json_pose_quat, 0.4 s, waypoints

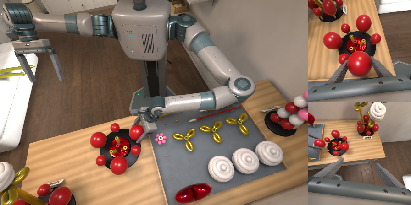R 474 -378 396, 49 9 -87, 17 -98 0, 128. L 587 34 116, 25 -47 -85, -88 -47 0, 84. Base. Camera 832 217 882, -51 -13 -85, -16 99 -6
{"right": {"position": [0.474, -0.378, 0.396], "rotation": [0.023, -0.963, -0.084, -0.256], "gripper": 0.128}, "left": {"position": [0.587, 0.034, 0.116], "rotation": [0.141, 0.823, -0.497, 0.236], "gripper": 0.084}, "base": [0.000, 0.000, 0.000]}

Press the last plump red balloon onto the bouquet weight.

{"right": {"position": [0.474, -0.378, 0.395]}, "left": {"position": [0.569, -0.013, 0.100], "rotation": [0.148, 0.809, -0.520, 0.230], "gripper": 0.082}}
